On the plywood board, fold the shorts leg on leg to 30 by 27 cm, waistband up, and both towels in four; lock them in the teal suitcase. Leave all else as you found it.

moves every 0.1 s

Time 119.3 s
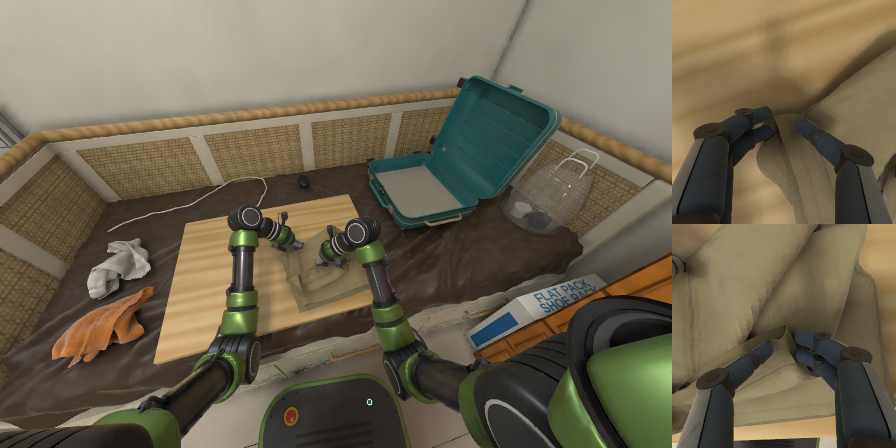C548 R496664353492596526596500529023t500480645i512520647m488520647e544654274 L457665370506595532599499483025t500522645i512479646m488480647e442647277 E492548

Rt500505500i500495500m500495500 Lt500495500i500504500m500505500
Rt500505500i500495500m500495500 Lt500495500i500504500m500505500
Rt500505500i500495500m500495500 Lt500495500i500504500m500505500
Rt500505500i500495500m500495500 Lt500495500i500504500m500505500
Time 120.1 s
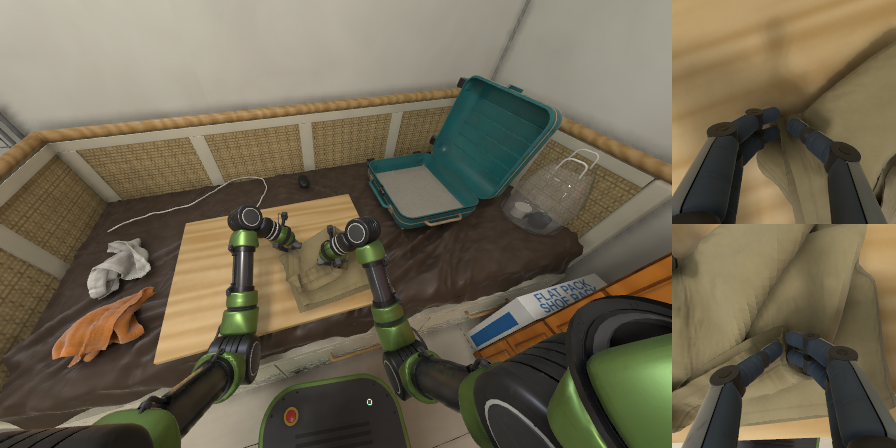C548 R496664353492596526596500529002t500491646i512510647m488510647e544654274 L457665370506595532599499483005t500511646i512488647m488490647e442647276 E492548

Rt500506500i500494500m500494500 Lt500494499i500506499m500507499
Rt500506499i500493499m500494499 L500499500t500494499i500506500m500507499
Rt500502499i500492499m500493499 Lt500494500i500506500m500507499
Ri500495498m500492498 Lt500495500i500505500m500506499
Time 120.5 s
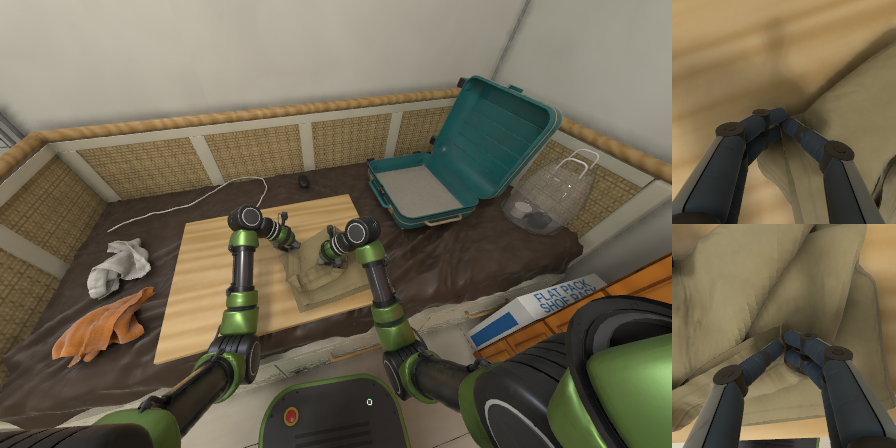C548 R496664353492596526596500529001t500491647i512509649m488508648e544654274 L457665370506595532599499483000t500507646i512494647m488494648e442647277 E492548

Rt500514494i500489495m500490496 Lt500494500i500506500
Rt500525487i500481490m500483491 Lt500489495i500507497m500511495
Rt500534479i500474485m500476486 Lt500479488i500515492m500520490
Lt500470479i500523486m500528484
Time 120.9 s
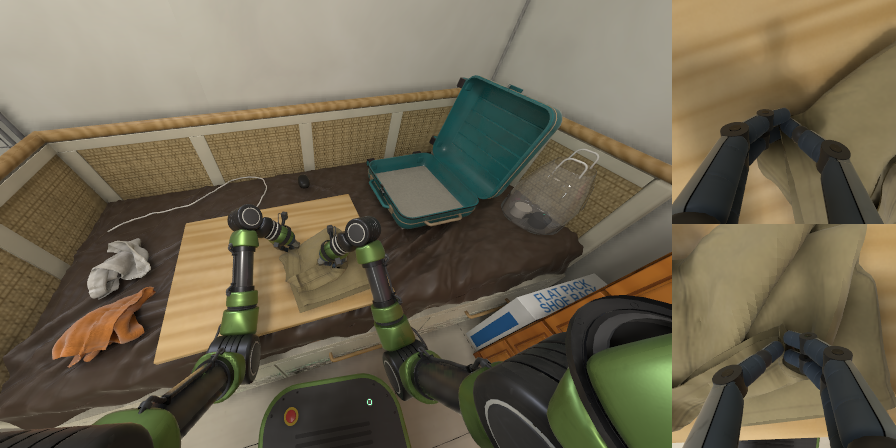C548 R496664353492596526596500529000t500491647i512508648m488506648e544654274 L457665370506595532599499483000t500504646i512498646m488494648e442647277 E492548

Lt500470480m500528484
Lt500472481m500527485
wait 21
R501496498502500501500 L500497499
R503492495504500501500 L500495499
R505488492507500502500 L501492499501500501500
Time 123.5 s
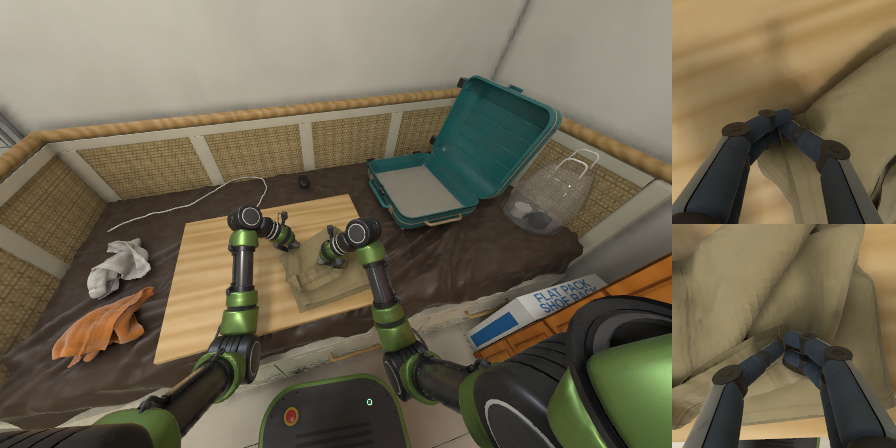C548 R496663353492596528596500529000t500491647i512508648m488506648e545654274 L457665370506595532599499483000t500502645i512500645m488495648e442647277 E492548

R507485490508500503500 L501490498
R508483490509500503500 L501489498
R508483490510501503500 L501489498501499500500
R507484491509501503500 L501490498
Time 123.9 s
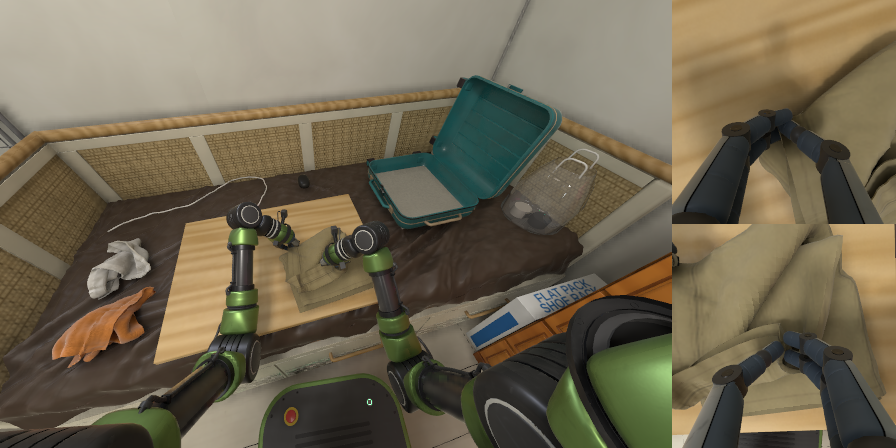C548 R498659350489593535596500529000t500491647i512508648m488506648e547656269 L457662370505594533599500483000t500502645i512500645m488495648e442647277 E492548

R506487491508500502500 L501491499
R504491494505500501500 L501493499501500500500
R502495496
hold
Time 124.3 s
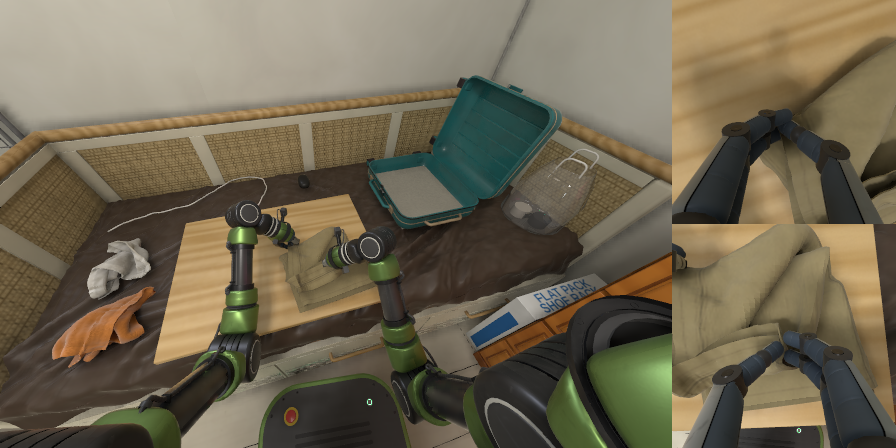C548 R500655348487589543596500529000t500491647i512508648m488506648e548656265 L457660370505594534599500484000t500502645i512500645m488496648e442647277 E492548

hold
hold
R504498496503500502500 L500493498502500500500
R507496491507499503500 L501486497503501500500
R511496487510498504500 L503478495505501499500
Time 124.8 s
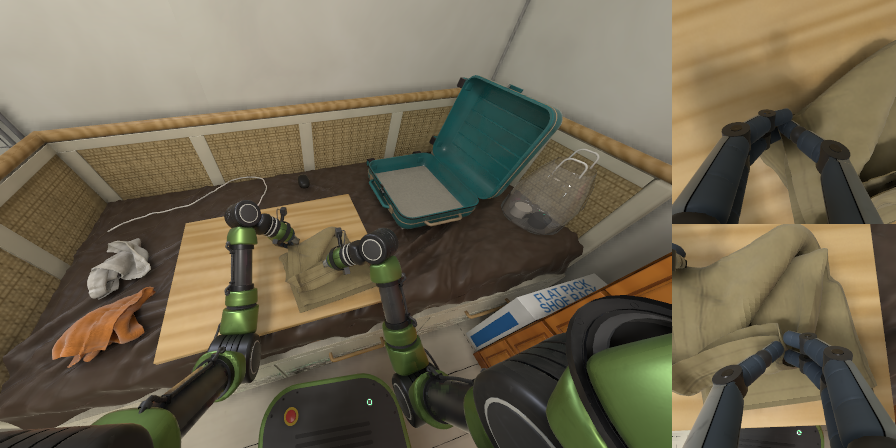C548 R501654347486588545596501529000t500491647i512508648m488506648e549657262 L458658369505594535599500484000t500502645i512500645m488496648e442647277 E492548

R513496484512498505500 L504473494506501499500
R514497482514498506500 L506471492507501498500
R514498481516498507500 L508470490508501498500
R515500481516498507500 L511471488508502498500
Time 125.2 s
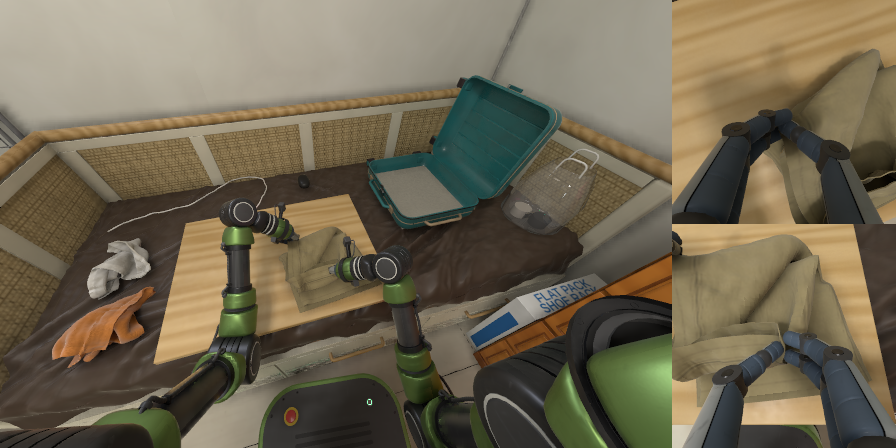C548 R504653343480581555595502531000t500491647i512508648m488506648e554658248 L459651368507591541599500483000t500502645i512500645m488495648e442647276 E492548

R514502482515497507500 L513472487509502498500
R514504483514497506500 L515474486510502498500
R512507484513497506500 L517476485510502498500
R510510486512497505500 L519479483510502498500
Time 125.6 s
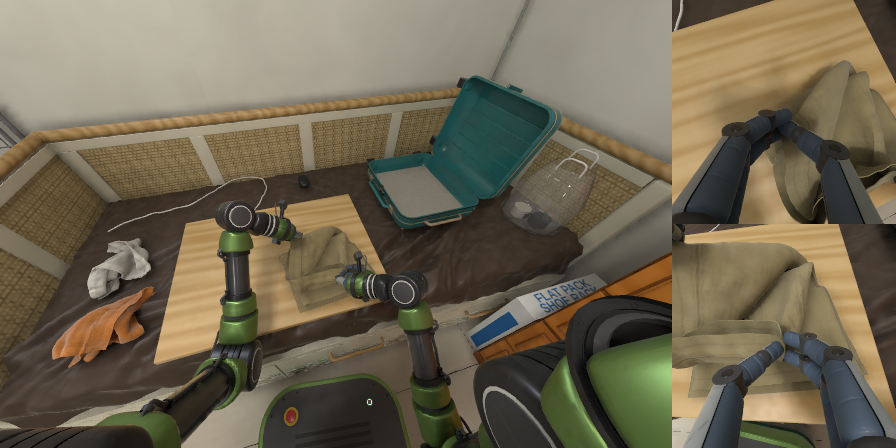C548 R509654338472568568594504535000t500491647i512508648m488506648e558656231 L464641364510586551598500481000t500502644i512500645m488495648e443649273 E492548

R509512487511497505500 L520481483509502498500
R508513489510498504500 L519484484508502498500
R507512491508498504500 L517488486507501498500
R504508494506499503500 L512492490505501499500
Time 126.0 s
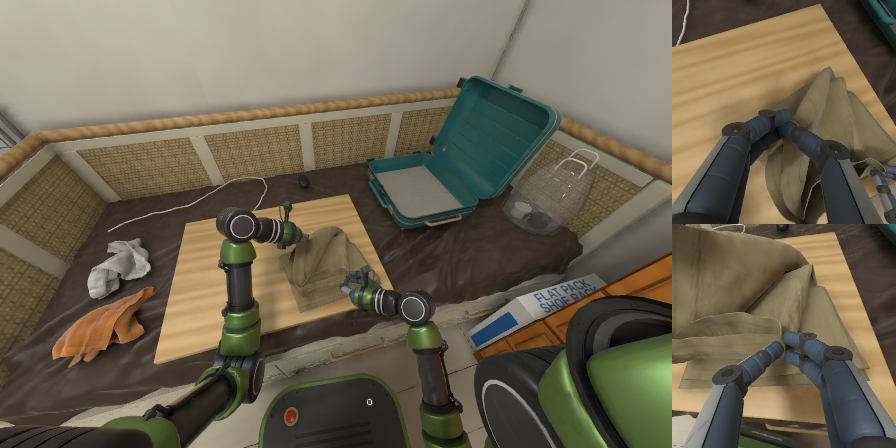C548 R512658334466558574592505538000t500491647i512508648m488506648e558652218 L470635359512580558598500479000t500501644i512500645m488495648e445651269 E492548

hold
hold
R500500499
hold
L500499499
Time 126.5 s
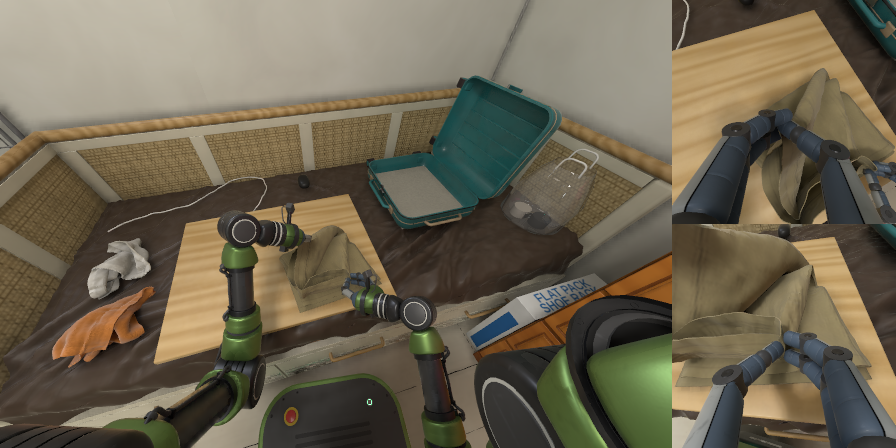C548 R512659334465555576592505539000t500491647i512508648m488506648e558651216 L472635358513579560598500479000t500501644i512500645m488495648e446651268 E492548

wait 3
R501501498502500500500 L504499496501500500500
R502502496504500501500 L509499493503500499500
R503504495507499502500 L514499489504500499500
R503504494509499503500 L517499487505500499500
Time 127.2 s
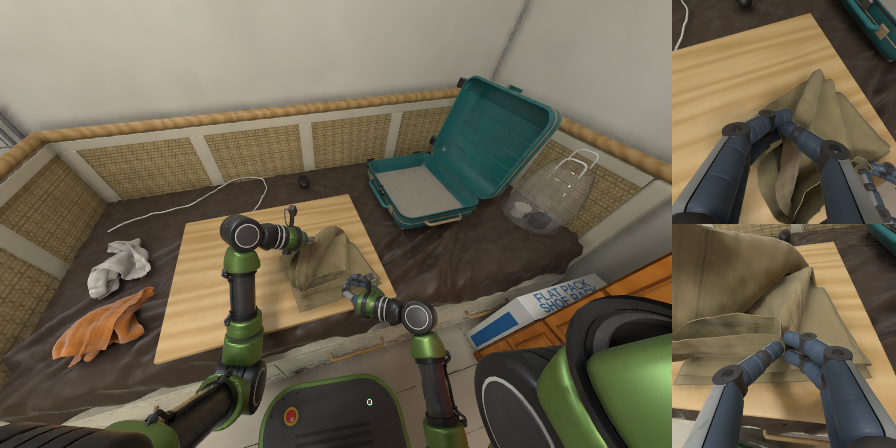C548 R513660333464551578592505540000t500491647i512508648m488506648e558650213 L474634356513577562598500479000t500501644i512500645m488495648e446652265 E492548

R504506494510499503500 L518500485505500499500
R504506493510499503500 L519500485506500498500
R504505494510500503500 L517500486505500498500
R503504494508500503500 L515499488504500498500
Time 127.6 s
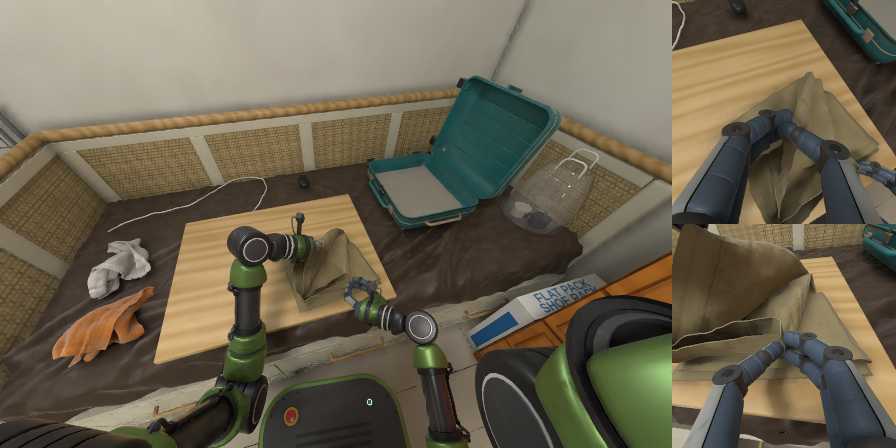C548 R514661331462541583591503541000t500491647i512508648m488506648e556648207 L480635352515573567598500479000t500501644i512500645m488495648e447654259 E492548

R502503496506500502500 L510499492503500499500
hold
R501500499501500500500
hold
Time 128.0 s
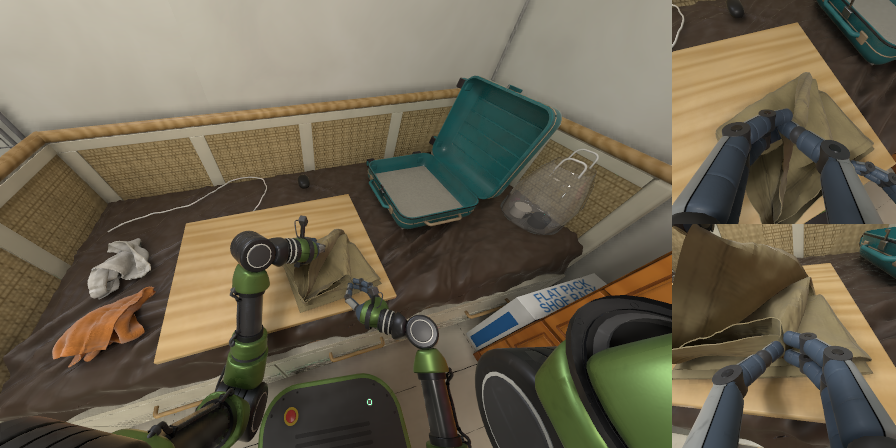C548 R514662331461538584591503541000t500491647i512508648m488506648e556647205 L482634351515572568598500479000t500501644i512501645m488495648e448655256 E492548

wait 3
Rt500528483i500478488m500479488
Rt500511492i500493494m500494494
Rt500491498i500510498m500512498
Rt500483499i500516499m500518499
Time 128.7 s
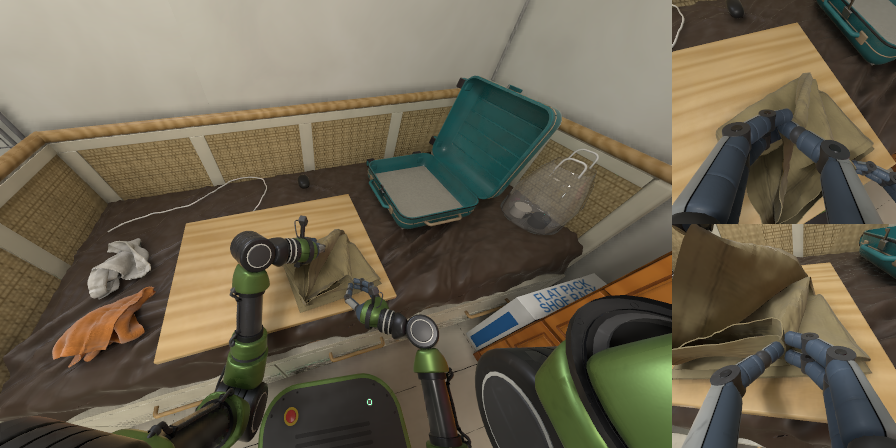C548 R514662331461538584591503541001t500491644i512510646m488508646e556647205 L482634351515572568598500479000t500501644i512501645m488495648e448655256 E492548

Rt500480501i500518500m500519501
Rt500488501i500511501m500512501
Rm500504500
Rt500501500
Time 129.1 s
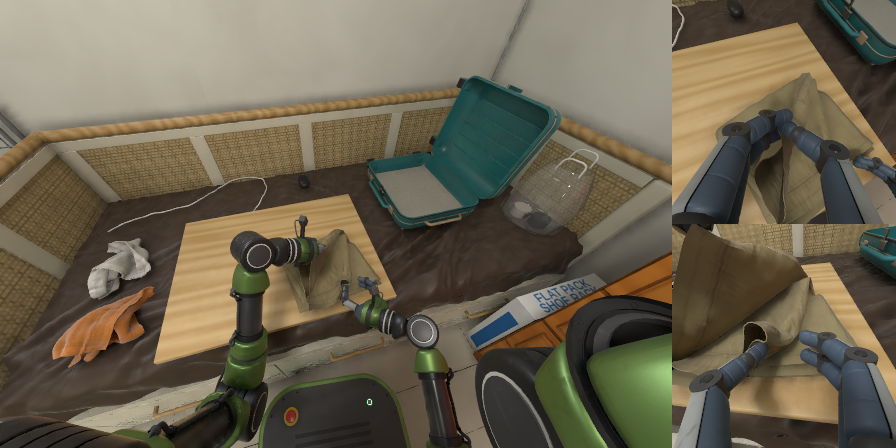C548 R514662331461538584591503541034t500474645i512525647m488525646e555647205 L482634351515572568598500479000t500501644i512501645m488495648e448655256 E492548

Rt500501500i500499500m500499500
Ri500499500
hold
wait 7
R503499494501500500500
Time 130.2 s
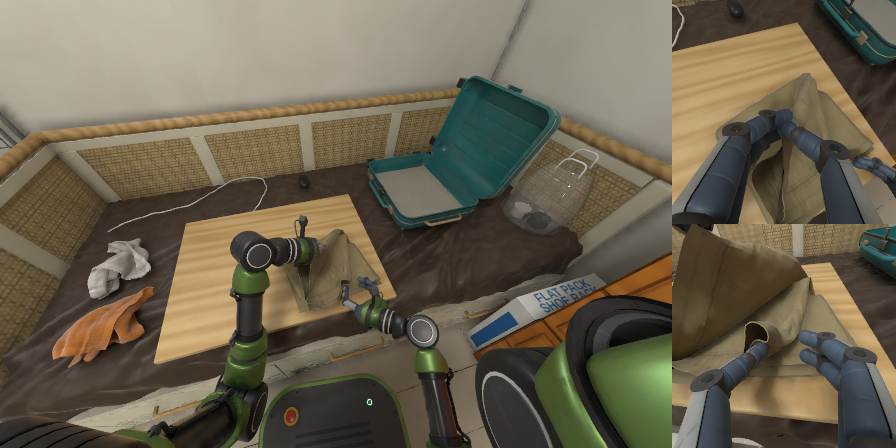C548 R514662331461538584591503541033t500475645i512524647m488524646e556647205 L482634351515572568598500479000t500501644i512501645m488495648e448655256 E492548

R507499488
R510499486502500501500
R508499489
hold
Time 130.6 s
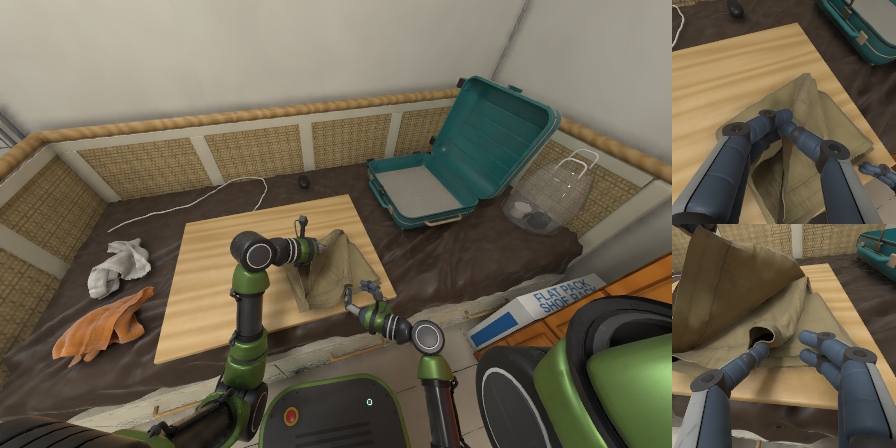C548 R517662327461536585591503541033t500475645i512524647m488524646e552644201 L482634351515572568598500479000t500501644i512501645m488495648e448655256 E492548

hold
hold
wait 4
R500497500497500499500
R500495500495500498500 L501500499
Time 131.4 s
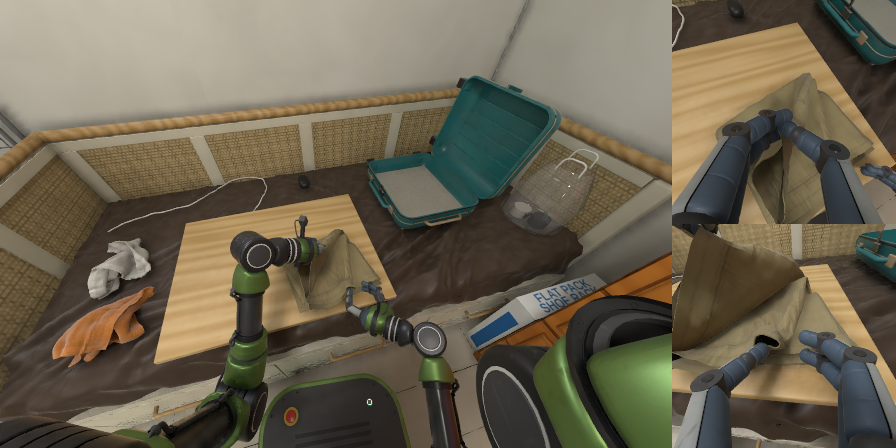C548 R517662327461537584591503541033t500475645i512524647m488524646e552644201 L482634351515572568598500479000t500501644i512501645m488495648e448655256 E492548

R500493501493501497500 L502500499500501501500
R500492501491501496500 L503500498499501501500
R500491502490502496500 L504500497
R501489503489502495500 L505500496
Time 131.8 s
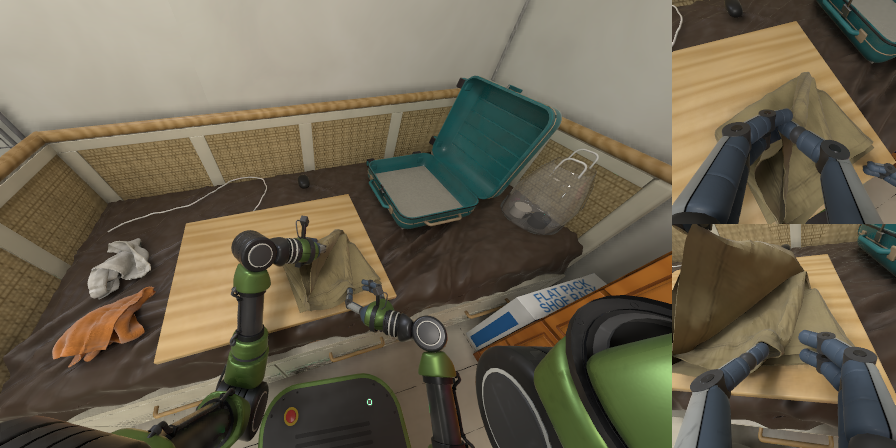C548 R517660327463546581592503540033t500475645i512524647m488524646e554646204 L483635350515572567598500478000t500501644i512501645m488495648e448655256 E492548

R501487504488502495500 L506500495499501500500
R502486505487502495500 L507500495
R502484507488503495500 L509501494
R504482510488504495500 L511502493500501501500
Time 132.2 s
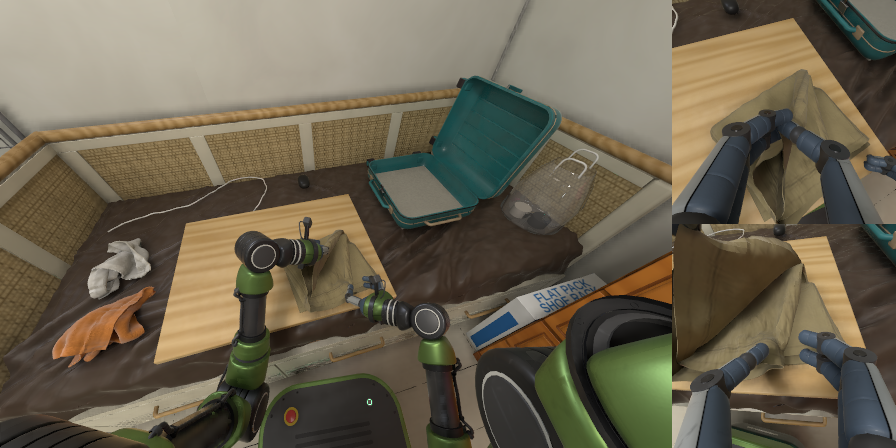C548 R518656329468558575593503537033t500475645i512524647m488524646e555650211 L485635349515573567597500477000t500501644i512501645m488495648e449655256 E492548

R507480516489505495500 L514505491500502502500
R510478522490505495500 L518507488
R514476529491506496500 L521510486500502502500
R518475534491506496500 L524513484499502502500
